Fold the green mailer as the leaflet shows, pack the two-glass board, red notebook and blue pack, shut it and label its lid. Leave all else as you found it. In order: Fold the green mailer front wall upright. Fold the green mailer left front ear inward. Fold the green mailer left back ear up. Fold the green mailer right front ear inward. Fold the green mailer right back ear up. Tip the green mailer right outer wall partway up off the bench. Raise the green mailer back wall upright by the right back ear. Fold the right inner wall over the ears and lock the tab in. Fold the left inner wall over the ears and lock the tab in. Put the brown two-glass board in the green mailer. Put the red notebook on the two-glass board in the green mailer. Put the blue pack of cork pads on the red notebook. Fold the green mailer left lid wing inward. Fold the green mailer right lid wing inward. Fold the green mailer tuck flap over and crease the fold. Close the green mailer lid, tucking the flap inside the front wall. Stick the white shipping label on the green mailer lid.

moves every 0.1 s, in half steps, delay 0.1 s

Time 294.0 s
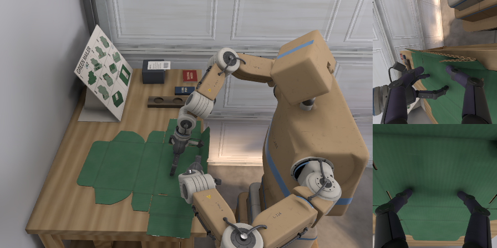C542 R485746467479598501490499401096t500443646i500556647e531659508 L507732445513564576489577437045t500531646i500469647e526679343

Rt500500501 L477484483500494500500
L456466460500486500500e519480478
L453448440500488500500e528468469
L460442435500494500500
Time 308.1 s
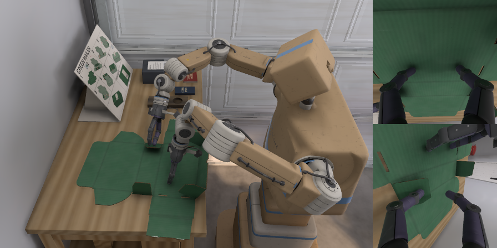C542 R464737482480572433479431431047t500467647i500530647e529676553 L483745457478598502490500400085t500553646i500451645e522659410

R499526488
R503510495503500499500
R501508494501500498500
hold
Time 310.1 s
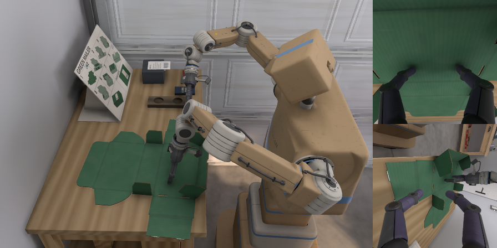C542 R500725527491564424493423436046t500468646i500530647e564673590 L483745458478598502490500400085t500553646i500452645e522659410

R508570545
R505546521500500500500
R503518506
hold
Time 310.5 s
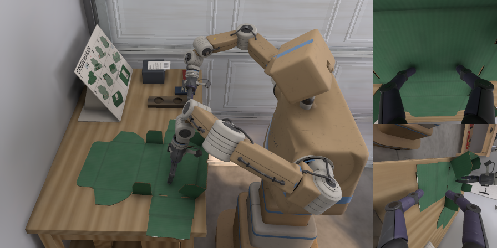C542 R501735533491564424492423437046t500468646i500530647e565677591 L483745458478598502490500400085t500553646i500452645e522659410

hold
hold
hold
R498520492
R493540483500498500500
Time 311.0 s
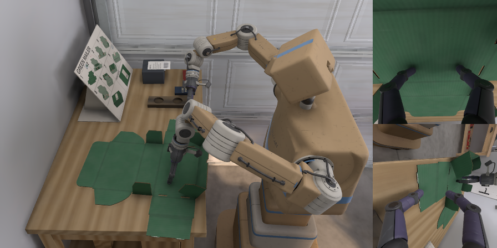C542 R501736533491564424492423436046t500468646i500530647e565677591 L483745458478598502490500400085t500553646i500452645e522659410

R494534477
R495512475
R501500482t500499500
R501498485
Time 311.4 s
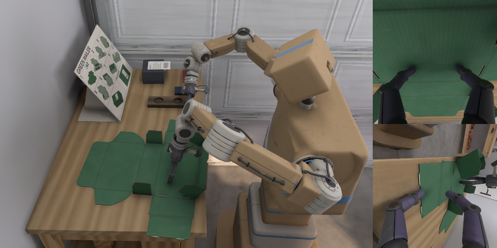C542 R500741530491564424493424436045t500468646i500530647e562679590 L483745458478597502490500400085t500553646i500452645e522659410

R500488487
R500476487
R501462482e502482496
R501452478t500506500
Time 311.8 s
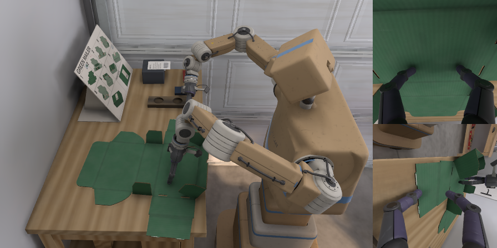C542 R499738529492565425492424435051t500463646i500530647e562677590 L483745458478598502490500400085t500553646i500452645e522659410

R499446468t500508500
R497446455t500511500
R494450440497498501500t500513499
R494460426t500513499
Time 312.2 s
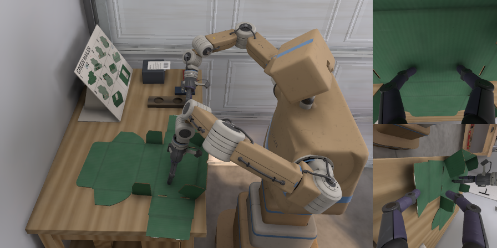C542 R499728524491566425492424435050t500464647i500530647e561672588 L483745457478597502490500401085t500555646i500454645e521659409

R493476417t500509499
R493486428t500501501
R501490489t500497501
R508492557t500494501
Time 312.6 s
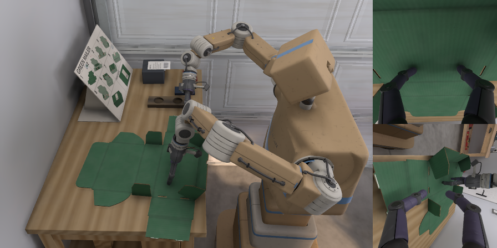C542 R497723509492565424493424435039t500475646i500530647e557672586 L483745457478598502490500401085t500555646i500454645e522659410

R513510593t500494500
R513530591
R511554572
R507564547e503514504
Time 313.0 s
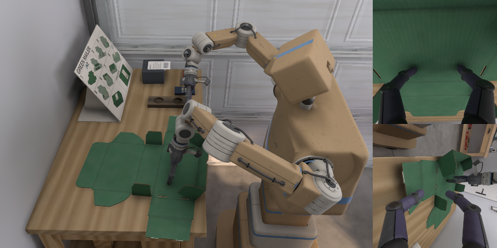C542 R499727527492564424493423436045t500469646i500530647e563674590 L483745457478597502490500401085t500555646i500454645e522659409

R504544522
R502516508
hold
hold
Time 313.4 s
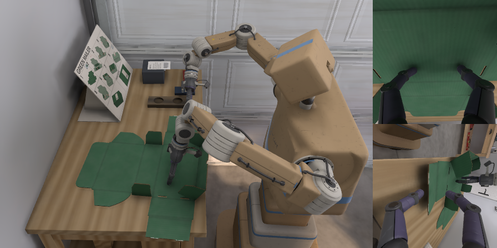C542 R500735532492564424493423436045t500469646i500530647e564675590 L483745457478597502490500401085t500555646i500454645e522659409

R498516470
R497532442500502500500
R496526423
R494508422
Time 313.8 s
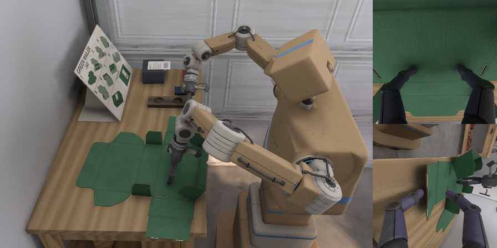C542 R499740525492564424492423436045t500469646i500530647e561678589 L483745457478597502490500401085t500555646i500454645e522659409

R494488431
R495474438
R495464443502500501500
R494458440503500499500
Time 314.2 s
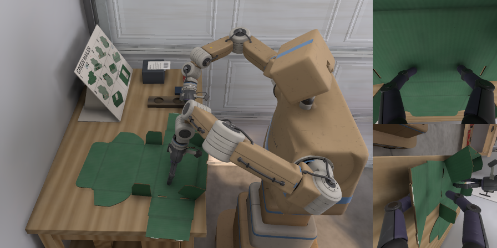C542 R498737511491565424492424436047t500467646i500530647e556678586 L483745457478597502490500401085t500555646i500454645e522659409

R494454440507500499500
R494452440512500499500t500503500e468456467
R495454438519500499500t500504500e459450453
R495462441522500498500e458452448
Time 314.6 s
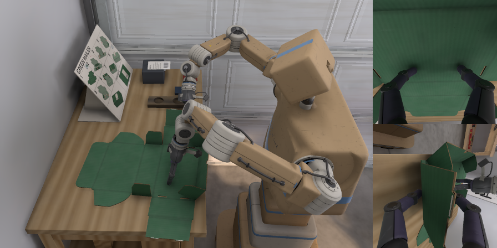C542 R496729500492570429492428431047t500467646i500530647e549670579 L483745457478597502490500401085t500555646i500454645e522659409

R498476458514500499500t500504500
R500490484
hold
R501496498500500500500
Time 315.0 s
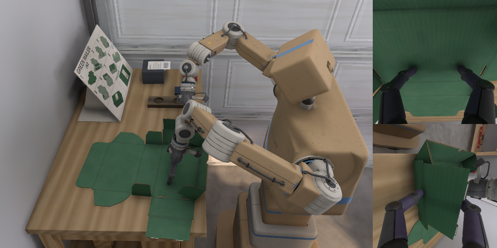C542 R496725493492576435491434425046t500468647i500530647e546666574 L483745457478597502490500401085t500555646i500454645e522659410

Rt500503499
R503490499i500495500
R502458513t500502500
R505422525503500499500t500502500i500499500
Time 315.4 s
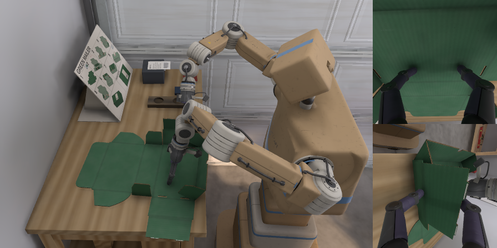C542 R496724494493576435491435425043t500469646i500529647e547664575 L483745457478597502490500401085t500555646i500454645e522659410

R505404532t500506499i500494498
R495406534507500499500
R462438529522500501500t500507498i500492498
R427480518536500501500t500505499i500494499e458428393
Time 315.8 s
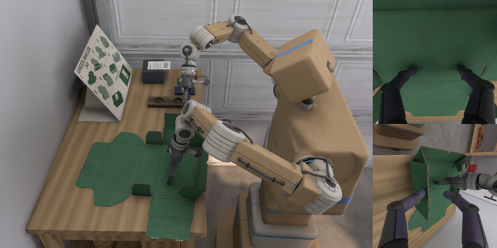C542 R495706501492578438491437423032t500474645i500523645e549654571 L483745457478597502490500401085t500555646i500454645e522659409

R408514503542500502500t500505499i500494499
R405536495541502504500t500497502i500505502
R418550483531502505500
R432560475525502504500t500496501
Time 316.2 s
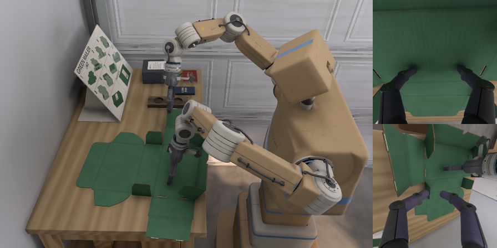C542 R477710502492592461492460409027t500477645i500520645e537647544 L483745457478597502490500401085t500555646i500454645e522659410

R439564470520502504500
R444562470518502505500
R463540480512502504500
R484516491
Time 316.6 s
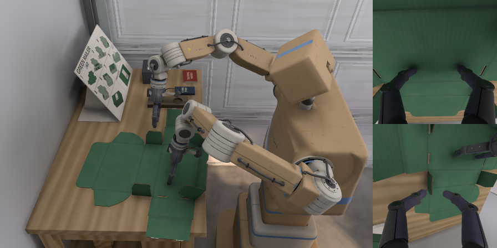C542 R465723496490596473492472404034t500474646i500525647e530656526 L483745457478597502490500401085t500555646i500454645e522659410

R498502499
hold
R503500499t500504500i500495500
R502512501
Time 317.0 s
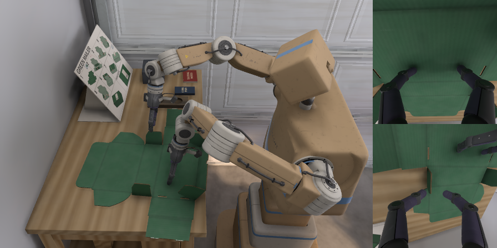C542 R463724496489596474491473404034t500474646i500525647e530656525 L483745457478597502490500401085t500555646i500454645e522659410

R502524501t500504500i500495500
R502532501t500504500i500495500
R502534501t500504500i500495500
R502532501t500504500i500495500
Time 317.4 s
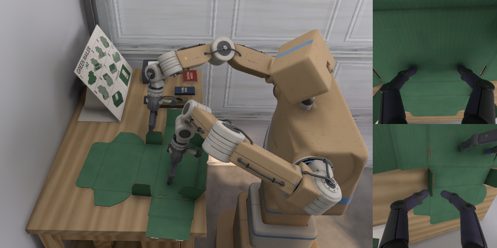C542 R463729496489596474491473404022t500480646i500519647e528659527 L483745457478597502490500401085t500555646i500454645e522659410

R503530499t500504500i500495500
R501518498t500504500i500495500
R501506498t500504500i500495500
R502498496t500504500i500495500
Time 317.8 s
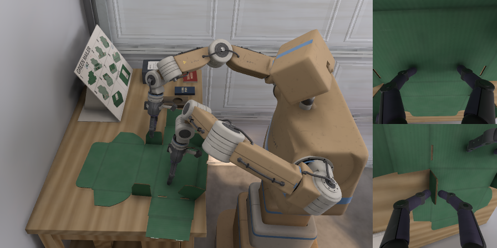C542 R463734496489596474491473404011t500485646i500513647e528661528 L483745457478597502490500401085t500555646i500454645e522659410

Rt500504500i500495500
Rt500504500i500495500
R504498497t500505500i500495500
Rt500505500
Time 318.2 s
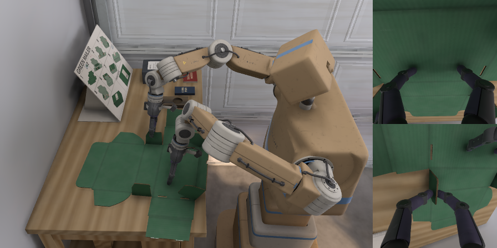C542 R463734496489596474491473404002t500489646i500508647e528661528 L483745457478597502490500401085t500555646i500454645e522659410

R505498498t500507497i500488494
R520494497500500504500t500515492i500475485
R536486497502500508500t500521487i500466477
R548484494501498510500i500468479
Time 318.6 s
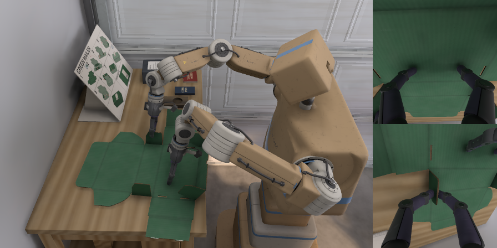C542 R465734495487596474492473404000t500492645i500506646e529659534 L483745457478598502490500401085t500555646i500454645e522659410

R552488492501498510500t500521488i500467478
R554494493500500509500e521482554
R554500493500500509500t500520489
R554508493500498509500
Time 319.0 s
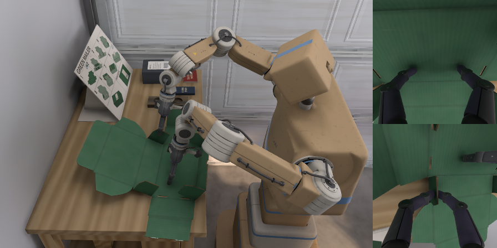C542 R473731495479594475494473404000t500493645i500506646e534654546 L483745457478598502490500401085t500555646i500454645e522659410

R552514492501498507500
R549522493501498507500
R547528493501500507500
R542534493501500507500
